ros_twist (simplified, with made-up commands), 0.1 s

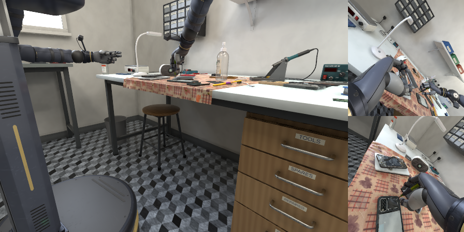R 588 -112 816, 9 15 -98, 54 82 18, 23, tips 15 28 124, 24 66 126, 6 67 125, -10 40 65, -22 40 58. L 469 230 905, 29 -96 0, -96 -29 0, 35, tips 15 -22 124, 24 -72 125, 6 -72 125, -10 -40 66, -22 -39 59. Base. Camera -222 -693 856, 77 56 -29, 59 -81 0

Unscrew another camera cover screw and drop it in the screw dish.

right_twist: {linear: {x: 0.001, y: 0.003, z: 0.000}, angular: {x: -0.01, y: -0.01, z: -0.32}}
right_gripper: {position: 0.023}
right_thumb: {thumb_x: 0.000, thumb_y: 0.000, thumb_z: 0.000}
right_index: {index_x: 0.000, index_y: 0.000, index_z: 0.000}
right_middle: {middle_x: 0.000, middle_y: 0.000, middle_z: 0.000}
right_ring: {ring_x: 0.000, ring_y: 0.000, ring_z: 0.000}
right_little: {little_x: 0.006, little_y: -0.010, little_z: 0.017}
left_twist: {linear: {x: 0.000, y: 0.000, z: 0.000}, angular: {x: 0.00, y: 0.00, z: 0.00}}
left_gripper: {position: 0.035}
left_thumb: {thumb_x: 0.000, thumb_y: 0.000, thumb_z: 0.000}
left_index: {index_x: 0.000, index_y: 0.000, index_z: 0.000}
left_middle: {middle_x: 0.000, middle_y: 0.000, middle_z: 0.000}
left_ring: {ring_x: 0.000, ring_y: 0.000, ring_z: 0.000}
left_little: {little_x: 0.000, little_y: 0.000, little_z: 0.000}
cmd_vel: {linear: {x: 0.000, y: 0.000}, angular: {z: 0.00}}
